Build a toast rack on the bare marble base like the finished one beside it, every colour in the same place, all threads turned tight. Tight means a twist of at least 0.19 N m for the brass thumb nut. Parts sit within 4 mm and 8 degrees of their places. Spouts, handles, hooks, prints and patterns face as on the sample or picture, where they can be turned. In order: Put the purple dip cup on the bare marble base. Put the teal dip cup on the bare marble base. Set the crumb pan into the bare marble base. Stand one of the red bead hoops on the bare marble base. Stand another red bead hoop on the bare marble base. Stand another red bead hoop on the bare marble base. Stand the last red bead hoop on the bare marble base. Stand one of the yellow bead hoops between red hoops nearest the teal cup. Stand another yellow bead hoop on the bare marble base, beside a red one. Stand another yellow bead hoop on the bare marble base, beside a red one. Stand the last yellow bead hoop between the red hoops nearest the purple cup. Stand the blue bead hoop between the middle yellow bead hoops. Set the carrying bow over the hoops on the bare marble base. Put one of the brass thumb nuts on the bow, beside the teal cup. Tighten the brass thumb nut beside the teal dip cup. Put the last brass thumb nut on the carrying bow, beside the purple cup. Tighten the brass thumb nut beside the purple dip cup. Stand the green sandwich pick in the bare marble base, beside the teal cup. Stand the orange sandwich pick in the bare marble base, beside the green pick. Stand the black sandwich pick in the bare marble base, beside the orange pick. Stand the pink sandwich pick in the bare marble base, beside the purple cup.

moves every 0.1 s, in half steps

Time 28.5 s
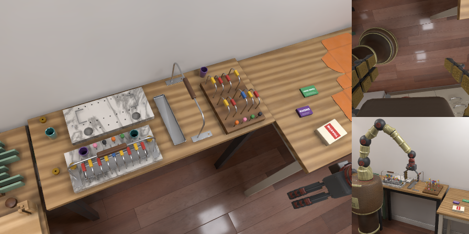C562 R616680286500600500596500529132e557540237

R497496497
B503498500
B509492500
R500498500 B518484500
B527476500
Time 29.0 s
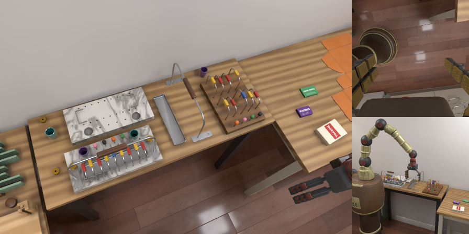C562 R618679291500600501596500529132e559540242

B534470500
B539465501
B542463501
B542463501
B539466500
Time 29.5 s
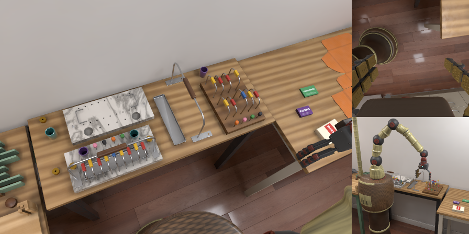C562 R630680318500600500596500529132e570540266

B533470500
B526477500
B518484500
B510492500
hold
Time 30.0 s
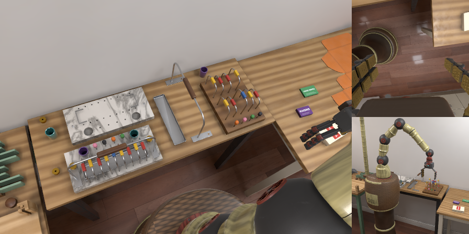C562 R635680330500600500596500529132e576539280

hold
hold
hold
hold
hold
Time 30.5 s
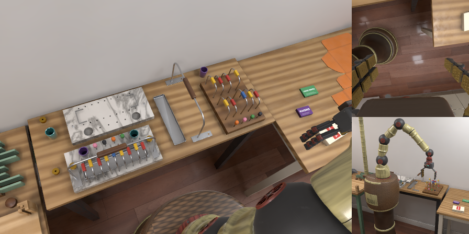C562 R635680330500600500596500529132e577540281

hold
hold
R487498509
R476504527500500500460
R457510551500500500460
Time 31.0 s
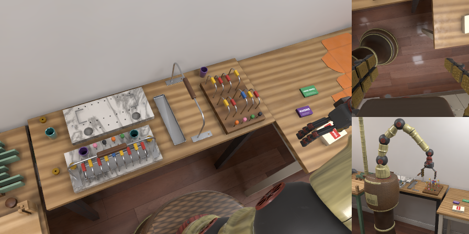C562 R632681333500600500596500529132e576540282

R444512569503500500460
R433514581504498502500
R429514585
R429516585507498502460
R429514585507498502460
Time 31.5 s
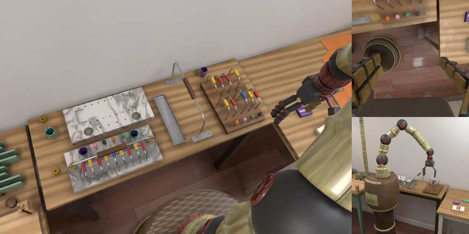C562 R615686355499600502595500530113e572543293

R429514585508498503460
R429514588508498503460
R429516588508498503460
R427516589507498502460
R427514589507498502500
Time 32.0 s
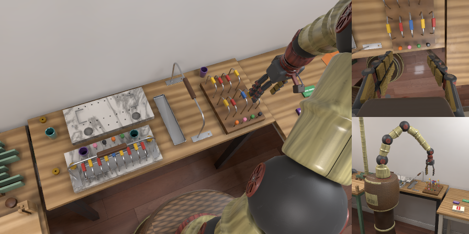C562 R597690379498600506595500531067e566548305

R429514588507498502500
R430514587508498503500
R429516585508498503500
R427516587508498503500
R429514588507498502500
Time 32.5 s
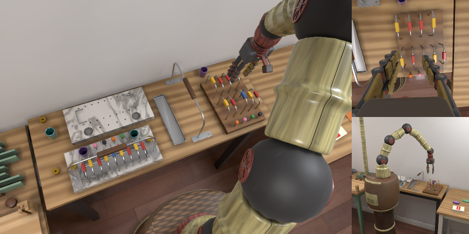C562 R578695402496599511594500533050e560556318

R430514590507498502500
R429516588508498503500
R430518587
R432520585507498502500
R438520577
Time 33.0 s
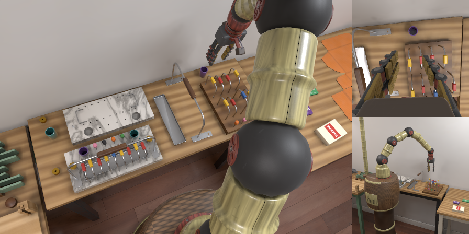C562 R560701425495599515594500535050e552567331

R445522565
R464522543
R480520523
R493514507
R497508500
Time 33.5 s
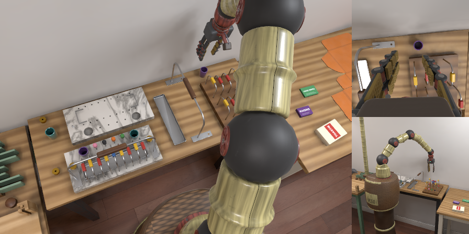C562 R554707433494599516594500535050e548575339

hold
hold
hold
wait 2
R500494494
R499492493
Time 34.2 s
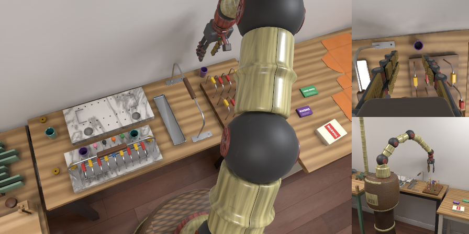C562 R554707433494599516594500535050e548575339

hold
hold
hold
R503510506
R509528513
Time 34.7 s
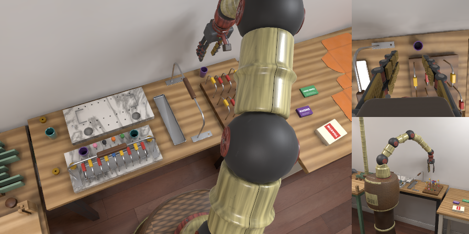C562 R554709434494599516594500535050e548576339

R516558521
R520578528
R517594525
R515598519503500500500
R507588507
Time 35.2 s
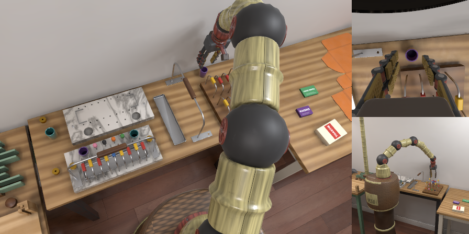C562 R558731441494599515594501535050e551594348

R503572500
R499554496
R499546496
R497530497
R499518499500500500480
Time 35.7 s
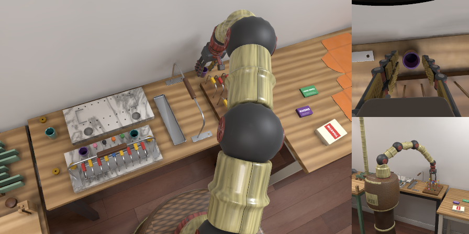C562 R559745441494598516594500535050e552605352

R499504499
hold
R499496496
hold
hold
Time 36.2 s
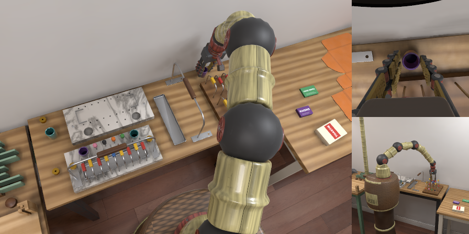C562 R559745441494599516594500535037e552606352

hold
hold
hold
R499480499503500500495
R497460497
R497428497500500500500
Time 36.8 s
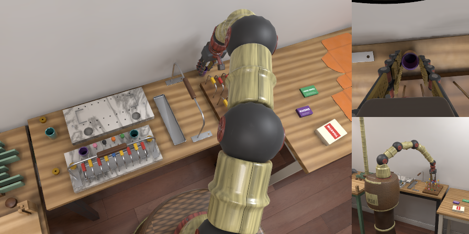C562 R559742441494598517594500535034e552603351

R493406493
R489390491
R483386483
R474386477500498500500
R465390470
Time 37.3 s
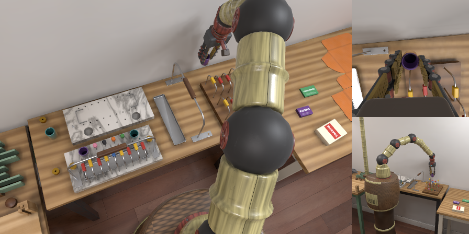C562 R555716438494598517594500535034e549583343

R451400460
R439414450
R427436439500498500500
R420454432
R415474429499498501500
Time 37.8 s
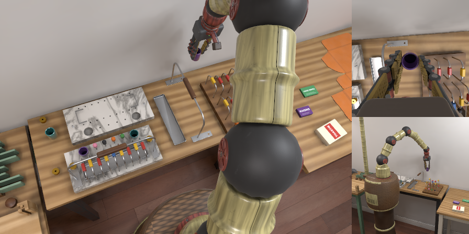C562 R539697425494598518593499536034e541564330

R411490427
R411504427499498501500
R412510426
R412510426500498500500
R411512424
